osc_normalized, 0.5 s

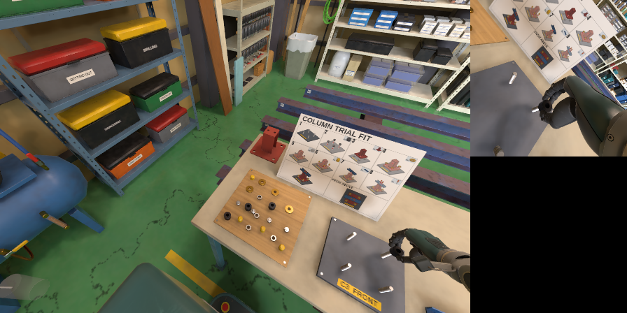R 511 -308 952, 1 0 -100, 94 34 1, 20, tips 16 27 124, 24 62 126, 6 62 125, -10 43 56, -22 42 51. Base. Head 32 48. Camera 120 35 1558, 57 35 -75, 52 -85 0

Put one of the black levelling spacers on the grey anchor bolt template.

[0.023, 0.001, -0.041, 0.031, -0.016, 0.001, 0.90, 0.000, 0.000, 0.000, 0.000, 0.000, 0.000, 0.000, 0.000, 0.000, 0.000, 0.000, 0.000, 0.000, 0.000, 0.000, 0.000, 0.000, 0.000, 0.000, 0.000]
